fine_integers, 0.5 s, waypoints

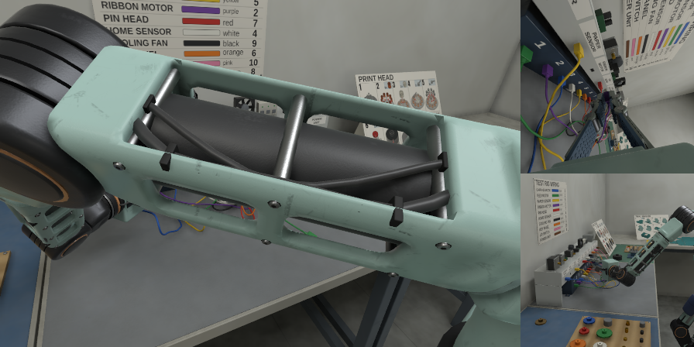R 680 1 945, 48 -88 -1, 0 -1 100, 11. Base. Camera 87 258 1263, 66 -58 -49, -63 -77 6
67979,130,94466,15451,3876,3917,1074,0,0,0

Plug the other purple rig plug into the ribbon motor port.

73140,-1068,92461,15368,3897,3959,0,-10,-3,0
